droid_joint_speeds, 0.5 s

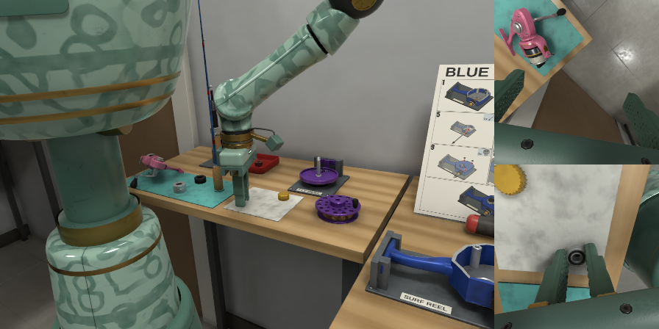R joints 23 43 -90 96 46 -66 17, 196 -219 18, 0 1 -100, -96 27 0, 20. L joints 17 -4 -21 93 56 -140 76, 398 104 205, 0 0 -100, 0 100 0, 110. Torso joints 557. Base. Camera -516 -247 355, 94 1 -34, -1 -100 -7

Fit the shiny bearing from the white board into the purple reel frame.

[0.15, 0.40, 0.06, 0.51, 0.25, -0.20, -0.06, 1.00, 0.00, 0.00, 0.00, 0.00, 0.00, 0.00, 0.00, 0.00, 0.000, 0.000, 0.000, 0.000]
